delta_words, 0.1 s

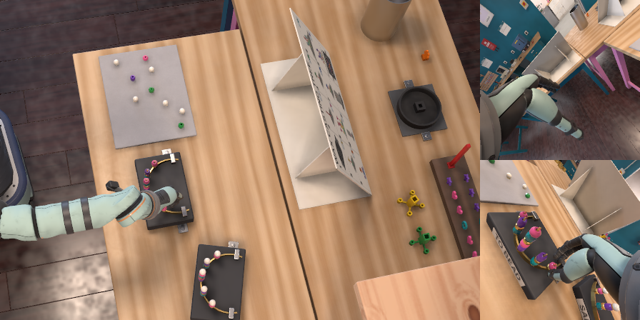R -10 1811 616, 0 100 0, 84 0 54, 22, tips 12 22 105, 20 57 106, 6 57 105. L -310 1559 1345, 0 100 0, -94 0 -34, 81, tips 13 10 103, 18 -89 104, 3 -90 105. Base. Camera 1874, 9 92 38, 100 -9 0

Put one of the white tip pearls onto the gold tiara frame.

R right 1 up 27 away 7 tipaway 0 close 1t500500500i500500500m500500500 L right 0 tipaway 0
